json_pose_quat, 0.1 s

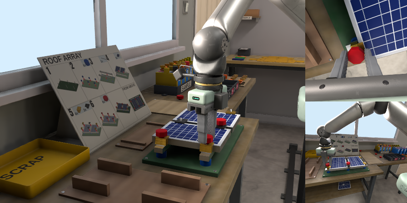R 557 -314 908, 0 0 -100, -97 25 0, 30. Base. Camera 1302 -129 1197, -88 -39 -26, -40 92 -1
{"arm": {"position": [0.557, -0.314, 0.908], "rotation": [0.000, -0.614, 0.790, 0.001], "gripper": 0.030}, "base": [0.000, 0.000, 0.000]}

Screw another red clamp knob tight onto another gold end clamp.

{"arm": {"position": [0.557, -0.314, 0.907], "rotation": [0.001, -0.392, 0.920, 0.001], "gripper": 0.021}}
